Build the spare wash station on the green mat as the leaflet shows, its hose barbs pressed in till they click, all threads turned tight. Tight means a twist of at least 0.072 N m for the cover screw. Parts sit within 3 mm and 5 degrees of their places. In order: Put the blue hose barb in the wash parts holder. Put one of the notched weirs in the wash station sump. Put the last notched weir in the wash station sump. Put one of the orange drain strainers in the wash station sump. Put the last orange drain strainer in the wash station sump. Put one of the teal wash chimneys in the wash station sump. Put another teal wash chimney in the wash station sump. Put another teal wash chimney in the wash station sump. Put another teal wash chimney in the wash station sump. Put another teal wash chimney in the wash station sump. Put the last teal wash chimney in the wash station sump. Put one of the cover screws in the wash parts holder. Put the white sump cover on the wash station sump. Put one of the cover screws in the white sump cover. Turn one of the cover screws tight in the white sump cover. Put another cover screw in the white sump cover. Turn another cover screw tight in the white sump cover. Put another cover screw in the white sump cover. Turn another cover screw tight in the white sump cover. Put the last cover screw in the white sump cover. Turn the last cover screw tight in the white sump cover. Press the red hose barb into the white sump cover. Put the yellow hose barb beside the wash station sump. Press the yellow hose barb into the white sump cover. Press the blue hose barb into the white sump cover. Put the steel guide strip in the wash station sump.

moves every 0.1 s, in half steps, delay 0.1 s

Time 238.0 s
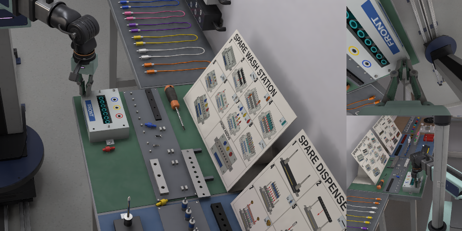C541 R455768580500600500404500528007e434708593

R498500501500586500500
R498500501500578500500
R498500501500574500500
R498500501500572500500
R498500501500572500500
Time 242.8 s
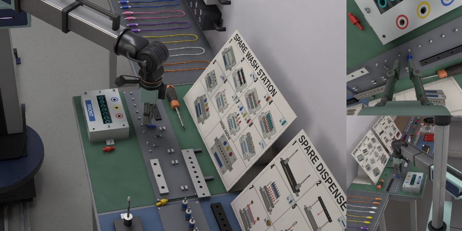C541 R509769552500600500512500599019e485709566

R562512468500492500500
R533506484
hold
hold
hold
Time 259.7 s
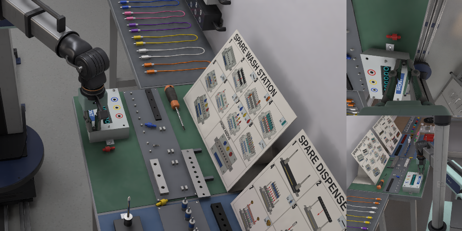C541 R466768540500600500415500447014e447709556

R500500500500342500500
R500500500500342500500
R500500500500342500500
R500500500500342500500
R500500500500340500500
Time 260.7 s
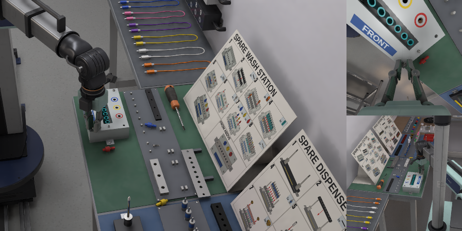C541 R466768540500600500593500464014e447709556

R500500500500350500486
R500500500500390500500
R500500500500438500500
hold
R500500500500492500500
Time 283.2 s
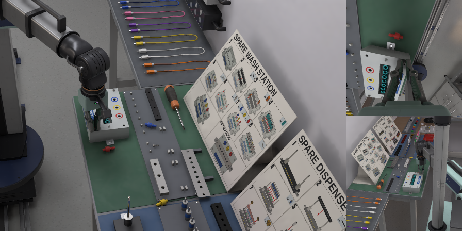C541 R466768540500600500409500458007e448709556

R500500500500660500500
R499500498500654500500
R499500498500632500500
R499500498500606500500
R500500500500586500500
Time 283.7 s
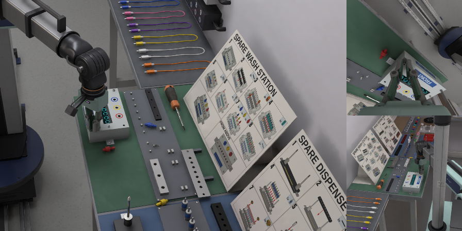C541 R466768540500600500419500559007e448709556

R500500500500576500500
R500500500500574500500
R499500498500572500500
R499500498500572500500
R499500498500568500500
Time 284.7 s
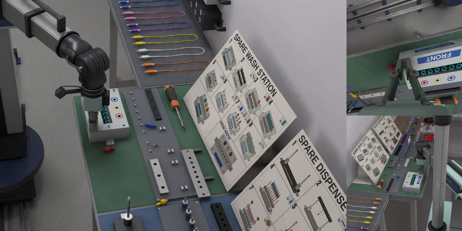C541 R466768540500600500494500600007e448709556

hold
R500500500500524500500
R500500500500546500500
R500500500500564500500
R500500500500570500500
R500500500500572500500
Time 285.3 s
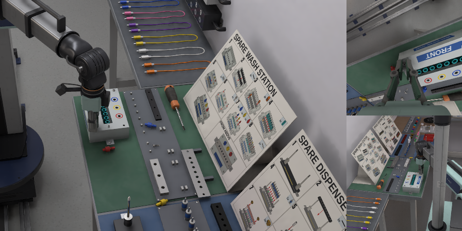C541 R466768540500600500513500599008e448709556

R500500500500568500500
R500500500500550500500
hold
hold
hold
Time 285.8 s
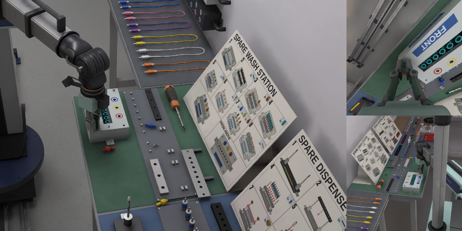C541 R466768540500600500551500586007e448709556

hold
hold
R500500500500500500510
R500500500500500500507
hold
hold
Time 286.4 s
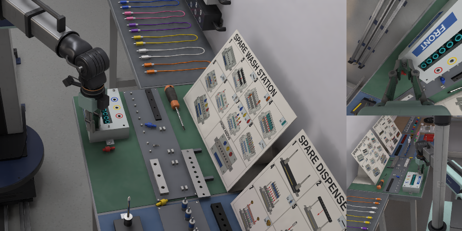C541 R466768540500600500552500585018e448709556

R500494500
R500484500
R502468499
R503450500500498500500
R513450497500492500500
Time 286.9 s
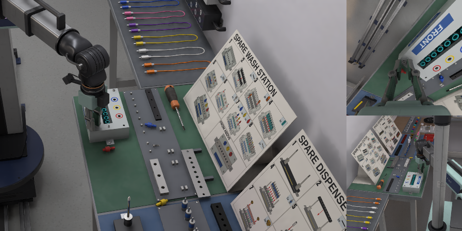C541 R466765540500600500552500585014e448707556

R529462497500482500500
R553486496500468500504
R577508494500454500500
R599522492500440500500
R613532491500432500500
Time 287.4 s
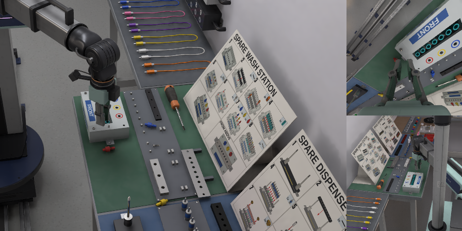C541 R475760539500600500535500594018e454702555

R622536489500426500500
R626536491500424500500
R625536490500426500500
R621534491500428500500
R606532492500436500500
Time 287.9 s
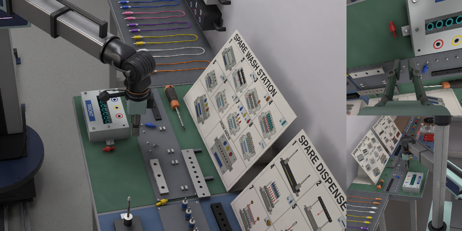C541 R499767537499600500485500599018e477708552

R583524495500450497500
R556516496500466497500
hold
R512502498500492500500
R503500500
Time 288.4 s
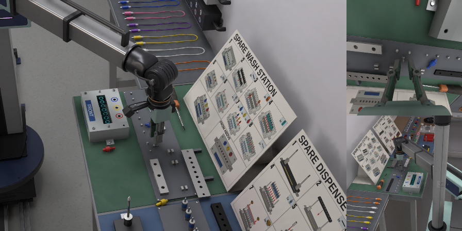C541 R513771536500600500457500590019e492712550

hold
hold
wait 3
R500504497500508500500
R500512497500516500500
R500526497
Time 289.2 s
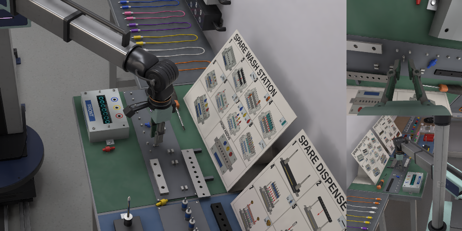C541 R513771536500600500458500591019e493712550

R500540497500510500500
R499540498
R500534500
R500520500
hold
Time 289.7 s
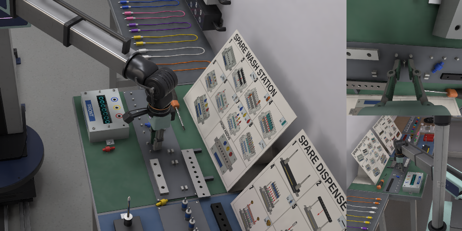C541 R513778536500600500464500593019e493718550

hold
R500502500500500500491
R500502500500500500491
R500502500500500500491
hold
R500502500500500500495
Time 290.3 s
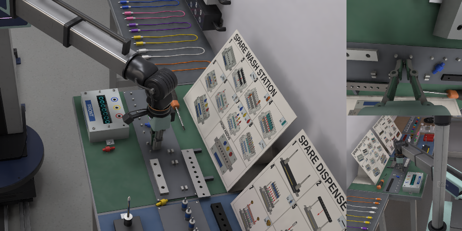C541 R513778536500600500464500593009e493718550

hold
hold
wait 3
R500492500
R501482502
R502474506500498500500
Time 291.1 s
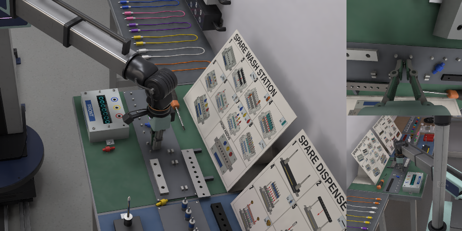C541 R513778536500600500464500593008e493718550

R504474515500496500500
R505480529500492500500
R507486541500488500500
R506500539500488500500
R505512529
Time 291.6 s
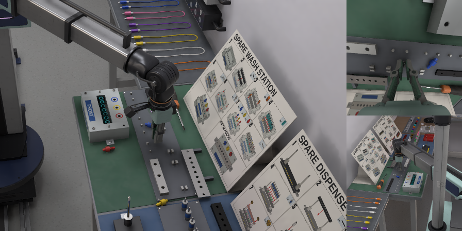C541 R514774539500600500460500592008e493714553

R503516516
hold
hold
hold
hold
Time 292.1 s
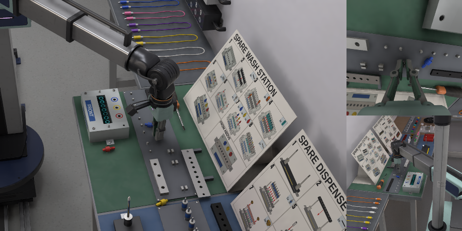C541 R515775543500600500457500590008e494716556

R500504500
R500508500500498500500
R502512499
R502514499
R500512500
R500508500
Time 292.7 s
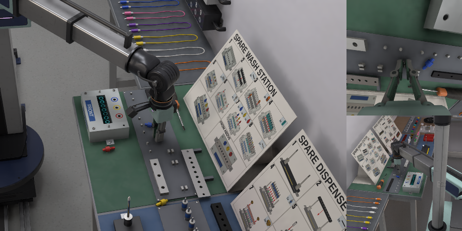C541 R515777543500600500456500590008e494717556

hold
hold
hold
R500500500500500500510
hold
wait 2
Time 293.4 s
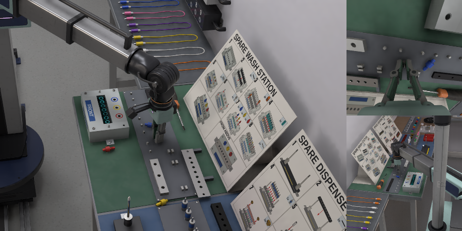C541 R515778543500600500456500590014e494718556

R500494500
R500482500
R500466500
R500452500
R500446500500494500500
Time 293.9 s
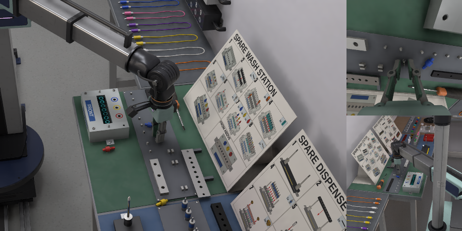C541 R515776543500600500456500590018e494716556

R500450500500484500500
R499460498500466500500
R497478500500444500500
R496492498500422500500
R496502498500404500500
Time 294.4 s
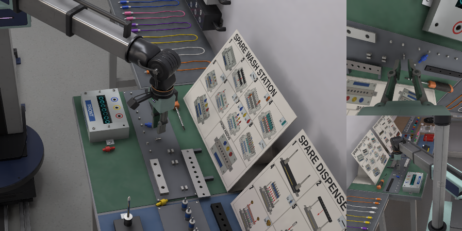C541 R515767543500600500443500582018e493708556

R496504498500390500500
R496506498500384500500
R496506498500380500500
R496508498500380500500
R496508498500378500500
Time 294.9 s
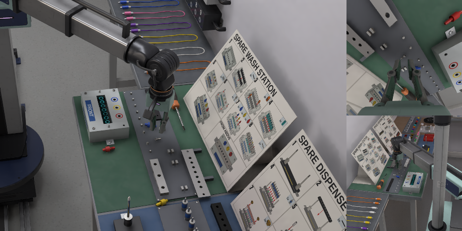C541 R514767543500600500403500523018e493709556

R496506498500378500500
R495506497500378500500
R495506497500380500500
R495506497500380500500
R496506498500380500500
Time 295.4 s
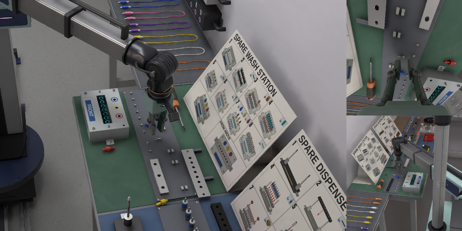C541 R513769542500600500418500442018e492710556

R496506498500378500500
R496506498500378500500
R496506498500380500500
R496506498500384500500
R496506498500396500500
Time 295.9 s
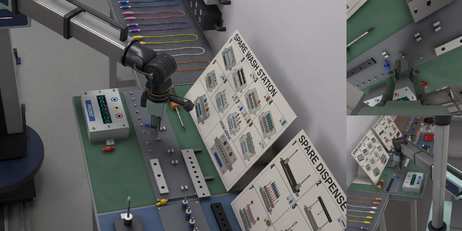C541 R512770542500600500489500401018e491711555

R496504498500418500500
R496502498500444500500
R497502500500468500500
hold
R500500500
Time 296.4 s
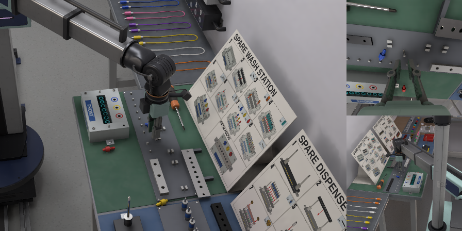C541 R511771541500600500542500409018e490712555

hold
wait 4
R502508499499498498500
R503516500
R503530500
R503540500500498500500
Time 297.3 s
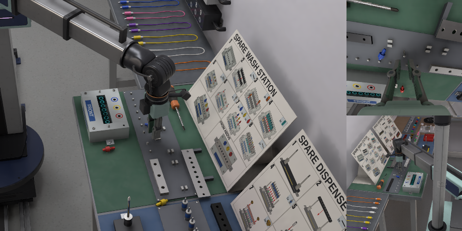C541 R511772541500600500544500410018e490713555

R502538499
R500530500
R500516500
hold
hold
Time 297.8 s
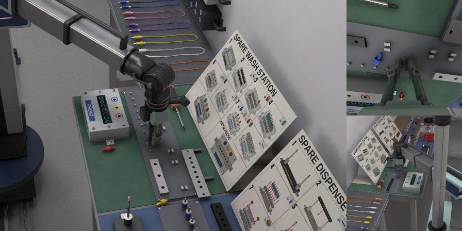C541 R512778541500600500545500411018e491718555

R500502500500500500491
R500502500500500500491
R500502500500500500491
R500502500500500500492
hold
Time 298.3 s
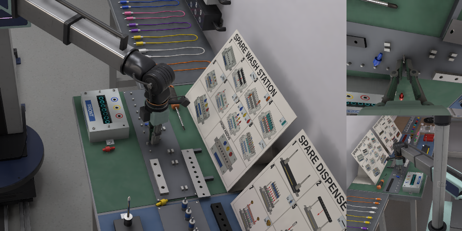C541 R512778541500600500545500411008e491718555

hold
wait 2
R500490500
R500476500
R500454500497500500500
R496440501494496502500
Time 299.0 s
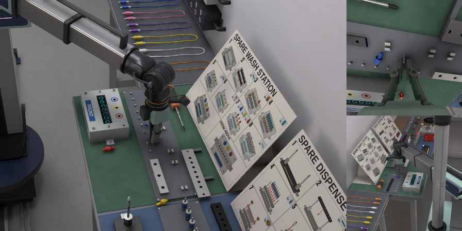C541 R512776541500600500545500411008e491717555

R488442502483490508500
R480452503470484517500
R468462508450474530500
R458468511434464543500
R449468513423458554500
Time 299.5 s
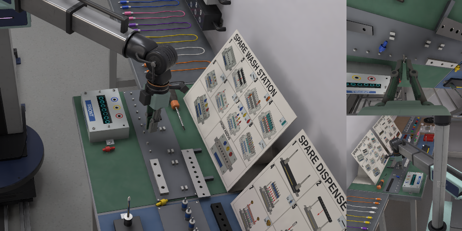C541 R508766542491598481555489417008e491709563

R444466514418458563500
R443462515417460569500
R446460515419464575500
R448462516423470577500
R453468515431476573500
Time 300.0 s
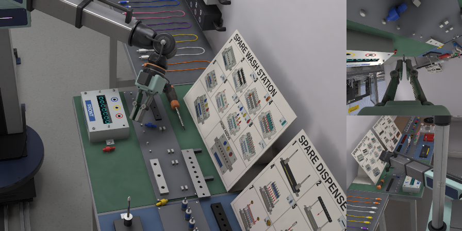C541 R497759545467562429582482446008e492718592

R460490514442484565500
R467514513453490553500
R479540509468494536500
R489550506481496521500
R494540502
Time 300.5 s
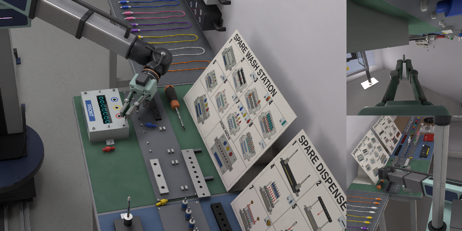C541 R490760547459519411591499458008e490741605

R497524500
hold
R500504500
hold
hold
hold
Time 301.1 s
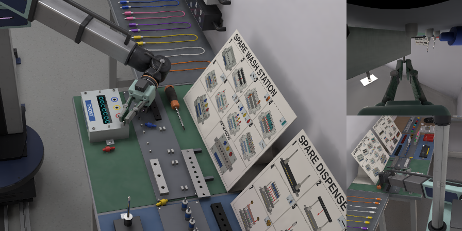C541 R489764547459516410591500459008e490748606

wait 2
R500500503
R501500504501500502500
R499504506
R501508504
R500514503
R500516500
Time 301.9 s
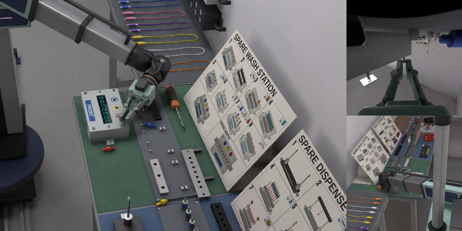C541 R489765548459516410591500459008e490748606

R500516500
R500516500
R500512500
hold
hold
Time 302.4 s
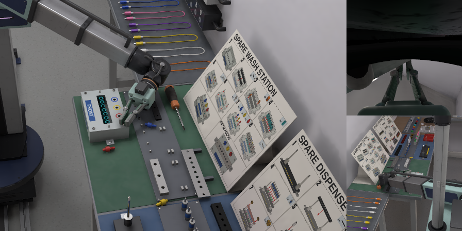C541 R489768548459515410591500459008e490751606

R500500500500500500500
hold
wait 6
R500500500500500500510
R500500500500500500506
hold
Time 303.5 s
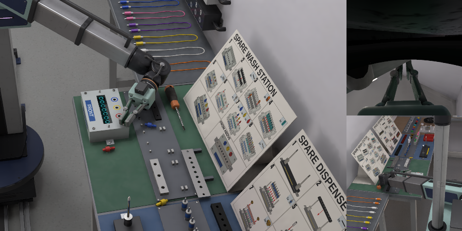C541 R489768548459516410591500459014e490751606

hold
hold
R500494500
R501486502
R501472502
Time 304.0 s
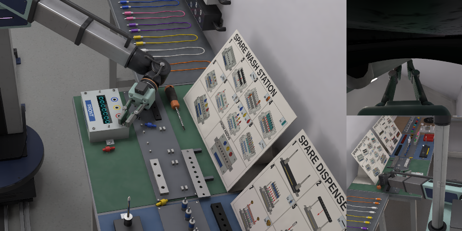C541 R489767548459515410591500459014e490751606

R501456502503500500500
R500454500511500501500
R499462498522498505500
R497478497542494507500
R496494495563488511500
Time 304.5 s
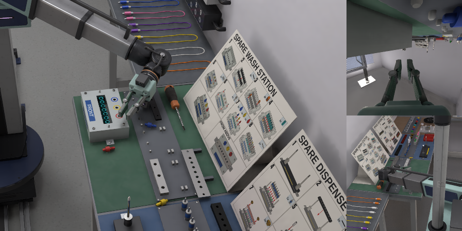C541 R489760548459522411591505459014e490742606

R498502494581480512500
R498508494594472512500
R498510494600462510500
R497508497602454506500
R497508497601448501500
